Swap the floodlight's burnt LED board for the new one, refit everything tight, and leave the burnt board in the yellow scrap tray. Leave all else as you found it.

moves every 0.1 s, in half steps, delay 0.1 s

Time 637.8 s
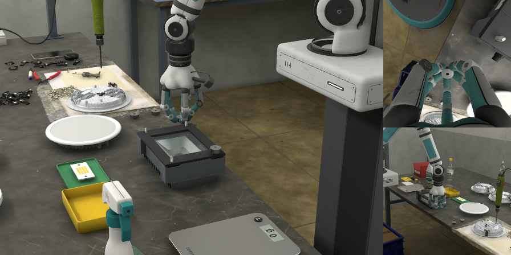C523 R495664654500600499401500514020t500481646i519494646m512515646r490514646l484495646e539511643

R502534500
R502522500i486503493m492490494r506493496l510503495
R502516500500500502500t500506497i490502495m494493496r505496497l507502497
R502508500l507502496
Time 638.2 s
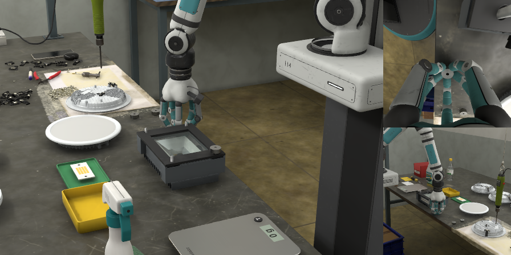C523 R495673654500600499409501541021t500482646i518494646m512515646r490514646l484495646e533516645

Rl508502496
Ri489502494m493491494r506494495l509502495
Ri490502495m494492495r505494496l508502496
Rt500505498m495493496r504495497l507502497
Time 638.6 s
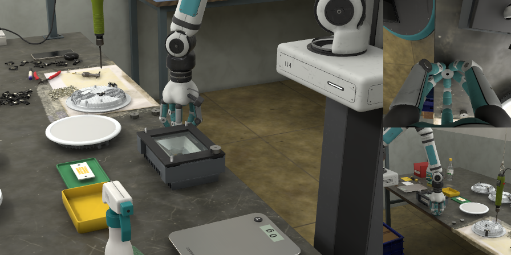C523 R495674654500600499409500541021t500482646i518494646m511515646r490515646l483495646e533517645

Rt500502499i496501498m498497498r502498499l503501498
Rt500500499i501500500m500500501r500501500l500500499
Rt500499500m500501500l499500500
Rm500501500r500501500
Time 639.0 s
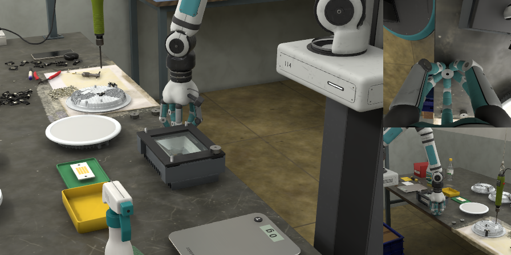C523 R495674654500600499409500541023t500480646i520494646m512516647r489516646l482494646e533517645

Rt500499500i500499500m501501499r500501500l499500500
Rt500498500i502499500m501501500r499502500l498499500
Rt500495500i504498500m503503500r497504500l496498500
Rt500497500m502503500
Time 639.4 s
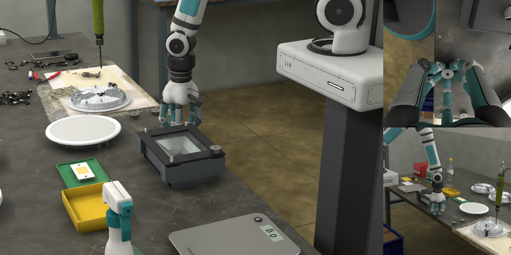C523 R495674654500600499409500541026t500479646i521493646m513517646r488517646l481494646e533517645

Rt500498500i502499500l496499500
Rt500499500
R500490502m500501500
R500478502r499500500
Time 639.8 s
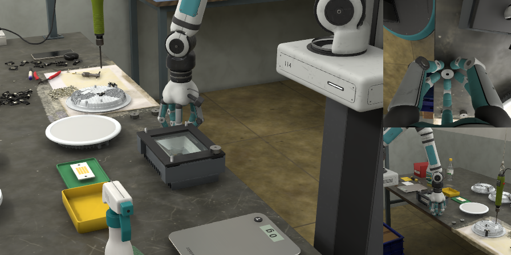C523 R495674654500600499409500541033t500476646i524492646m515520646r486520646l477493646e533517645

R502464500
R504454499500502500500
R503438497500520500500
R504416491500546500500
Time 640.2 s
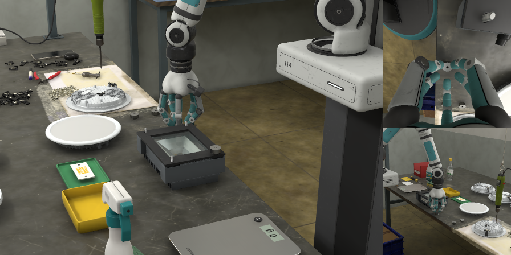C523 R495667654500600500409500541034t500475646i524492646m515520646r485520646l476493646e538512643

R510414475500560498500
R516430457500560498500
R522454437500560500500
R524476420500562500500
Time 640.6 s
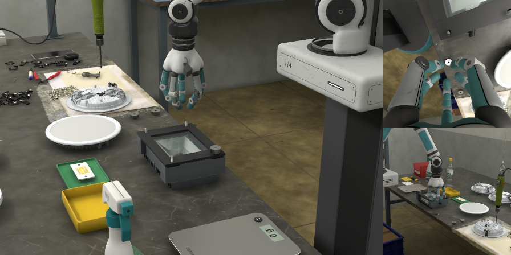C523 R497649647500600500436500577034t500475646i524492646m515520646r485520646l476493646e552503638

R529490409500566498500
R532494404498568499500
R532494404498570500500
R532494402498570500500
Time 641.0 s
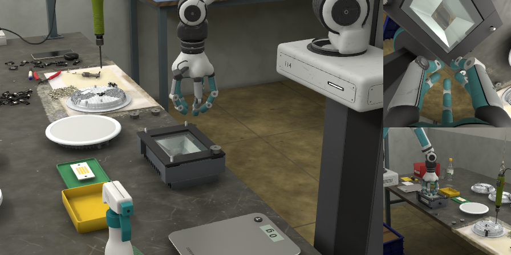C523 R504646627500600500481500598034t500475646i524492646m515520646r485520646l476493646e559499629

R532496402498570500500
R530496404498568500500
R528496413498564499500
R526494422498558499500
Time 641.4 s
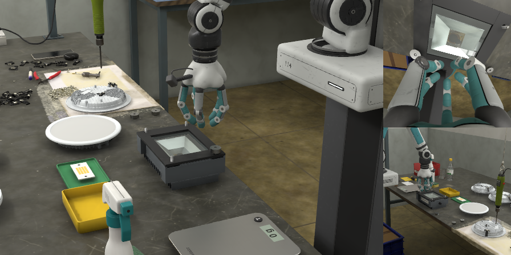C523 R511645605500600500532500595034t500475646i524492646m515520646r485520646l476493646e564498622

R521494433498550500500
R517496444498540500500
R514498457498532500500
R511498469498524499500
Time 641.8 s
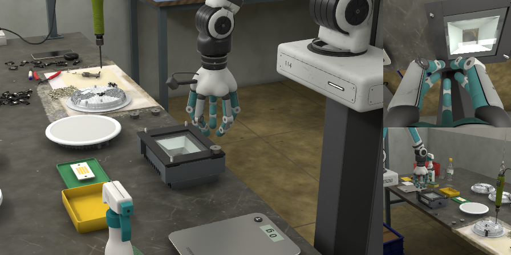C523 R515645591500600500563500578034t500475646i524492646m515520646r485520646l476493646e566497617

R506498482500514498500
R503498495500506500500
hold
hold
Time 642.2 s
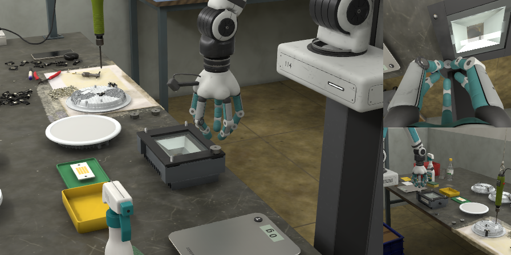C523 R516645587500600500570500572034t500475646i524492646m515520646r485520646l476493646e566498615

hold
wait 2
R499500504
hold
R500498502
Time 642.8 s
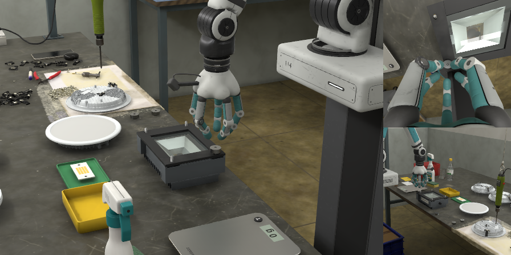C523 R516645588500600500570500572034t500475646i524492646m515520646r485520646l476493646e566498615

hold
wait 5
R500502502
R501518504
R501534506
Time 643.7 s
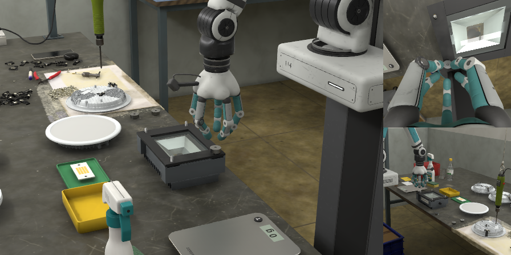C523 R516645588500600500570500572034t500475646i524492646m515520646r485520646l476493646e566498615

R501540506
R501534504
R500526502
R500518502
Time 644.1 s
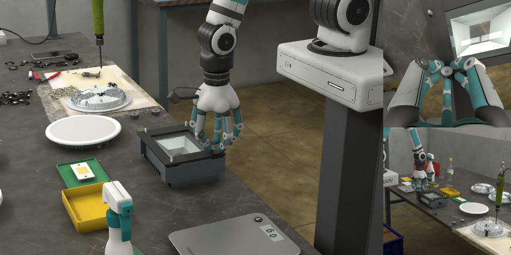C523 R516653588500600500570500572034t500475646i524492646m515520646r485520646l476493646e559501612

R502510501
hold
hold
hold
Rt500503500i497501500m498497500r502498500l503501500
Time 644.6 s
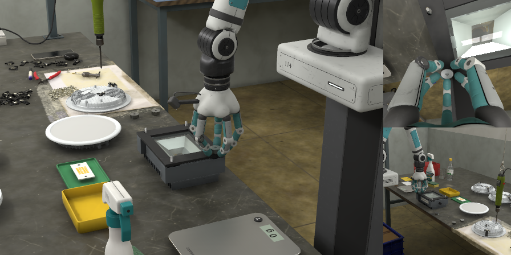C523 R516656588500600500570500572034t500475646i524492646m515520646r485520646l476493646e557502610

Rt500504500i496502500m497496500r503497500l504501500
R500498502500498500500t500504500r503497500l504501500
R500498502500494500500t500504500i496501500m497496500r503496500l505501500
R500498502500478500500t500504500i496501500m497496500r502496500l505501500
R500498502500460500500t500501500i495501500r503496500l504501500
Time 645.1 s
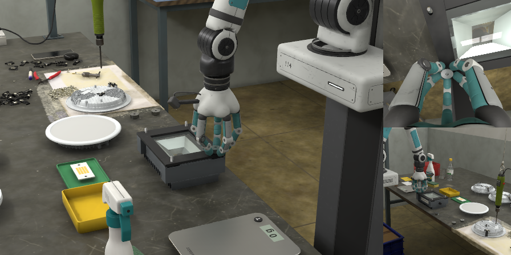C523 R516656588500600500569500573026t500479646i520494646m512517647r488517646l480494647e557502610

R500498502500432500500t500503498i496501498m497495497r503497498l504502497
R500500502500408500500t500507496i491502495m495491494r506493495l509504494
R500500502498400500500t500510495i487503492m493488492r509490492l512506492
R500498502498398500500t500509496i487502493r509491493
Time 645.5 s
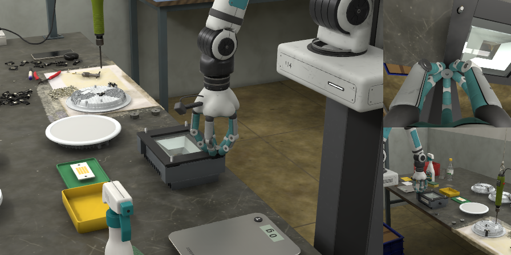C523 R516655588500600500535500594022t500480646i519495647m510515647r488515647l482493647e557502610

R500498502500398500500t500508496
R500498502500396500500
R500496502500396500500i488501493
R500496502500398500500
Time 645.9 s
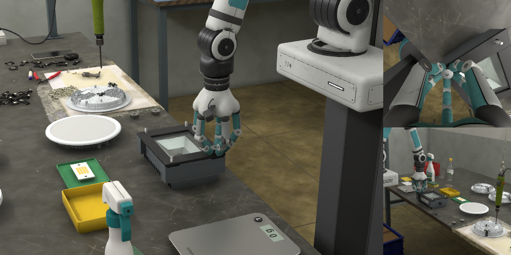C523 R516656588500600500451500587021t500481646i518495646m510515646r489514646l483494646e557502610

R500498502500398500500
R500498502500398500500
R502496501500396500500
R502496501500396500500i488501494r508492494l510506494
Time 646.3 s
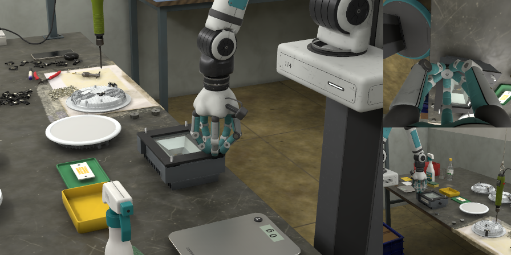C523 R516656588500600500404500527020t500481646i518495646m511515646r489514646l483494646e557502610

R502498501500398500500
R502496501500398500500
R500496502500398500500
R500498502500396500500
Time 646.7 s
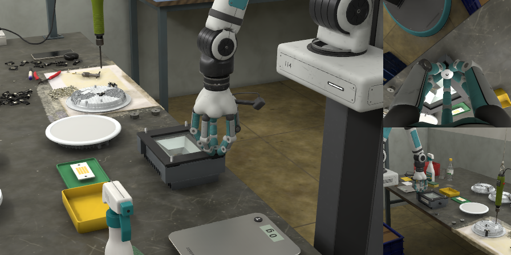C523 R516656588500600500412500452021t500481646i518495646m511515646r489515646l483495646e557502610

R502498501500396500500
R503496503500398500500
R501496504500398500500
R503498503500398500500
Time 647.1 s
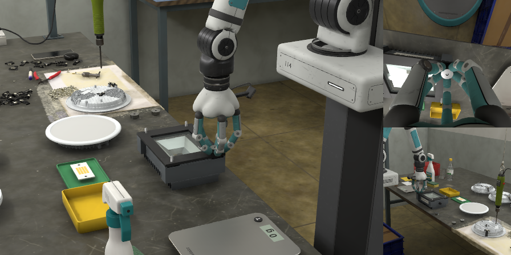C523 R516656588500600500472500404021t500482646i518495646m511515646r489515646l483495646e557502610

R502498501500398500500
R501496504500396500500
R501496504500396500500
R500498502500398500500
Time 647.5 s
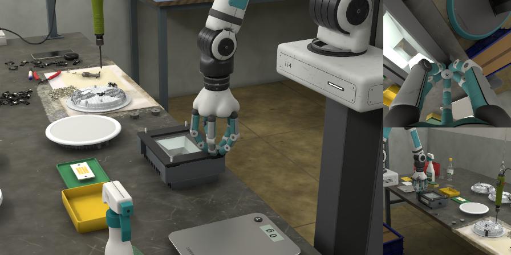C523 R516656588500600500538500408021t500481646i518495646m511515646r489515646l483495646e557502610

R501498504500398500500i488500494r509491493l510504494
R501496504500396500500
R501496504500398500500
R501498504498428500500
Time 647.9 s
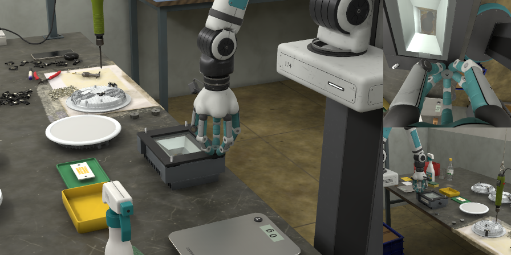C523 R516655588500600500596500471021t500481646i518494646m511515646r489515646l483494646e557502610

R501498504498470500500
hold
hold
Rt500505497i492501496m495493495r506495496l507503496
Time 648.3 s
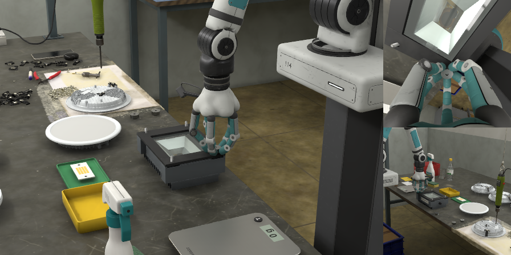C523 R516656588500600499600500503021t500481646i518494646m511514646r490515646l483494646e557502611

R500496502500504500500t500501499i498500499m499498499r501499499l502501499
R500496502500514500500t500499500i501500500m500501500r500501500l499500500
R501498504500528500500m500501500
R501498504500560500500t500499500i501500500m500501500r500501500l499500500
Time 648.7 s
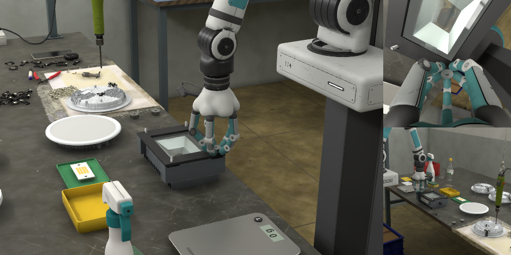C523 R516655588500600500600500496024t500480646i519494646m512516647r489516646l481494646e557502611

R500498502500590500500m500501500r499500500
R500498502500602500500t500496500i503499500m502503500r497502500l497498500
R500498502500604500500t500497500i503499500
R500498502500604500500r498502500
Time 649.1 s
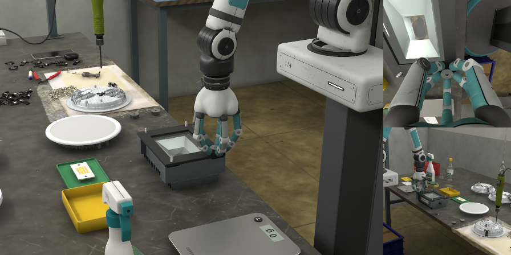C523 R516655588500600500576500435028t500477646i520493646m513517646r487518646l479494646e557502611

R500498502500604500500t500499500i502499500m502502500r499502500
R500498502500604500500t500499500l499500500
R500498502500604500500i501499500r499501500
R500500502500604500500l499500500
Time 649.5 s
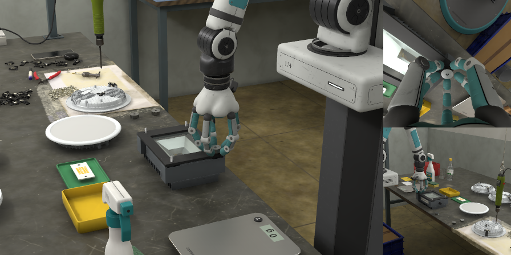C523 R516655588500600500517500401032t500476646i523493646m514519646r486519646l477493646e557502611

R500500502500604500500m500501500
R500498502498604500500
R502498501498604500500
R502498501500604498500
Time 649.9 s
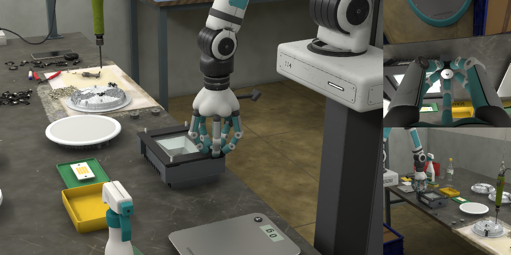C523 R516655588500600500434500425034t500475646i523492646m515520646r485520646l477493646e557502611

R500498502500604498500
R500498502500604500500i501500500
R501498504500604500500
R500498502500604500500
